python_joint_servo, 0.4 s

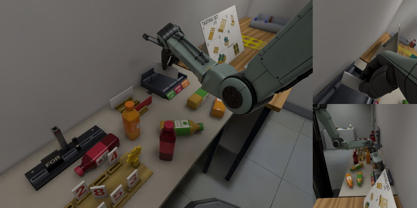R joints 9 16 83 -30 -70 70, 675 -173 112, 23 4 -97, 33 -94 4, 0, tips 20 47 148, 30 65 149, 8 65 150, -14 52 68. Torso joints 780. Base. Camera 86 388 606, 56 -48 -68, -64 -77 2
arm.servo_j([0.149, 0.272, 1.446, -0.527, -1.218, 1.218])
arm.gripper.move(0.000)
arm.move_thumb(0.020, 0.047, 0.148)
arm.move_index(0.030, 0.065, 0.149)
arm.move_middle(0.008, 0.065, 0.150)
arm.move_ring(-0.014, 0.052, 0.068)
torso.move(0.780)
base.move(0.000, 0.000, 0.000)

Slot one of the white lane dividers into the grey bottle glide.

arm.servo_j([0.149, 0.343, 1.308, -0.645, -1.256, 1.448])
arm.move_thumb(0.022, 0.065, 0.142)
arm.move_index(0.029, 0.056, 0.146)
arm.move_middle(0.007, 0.055, 0.145)
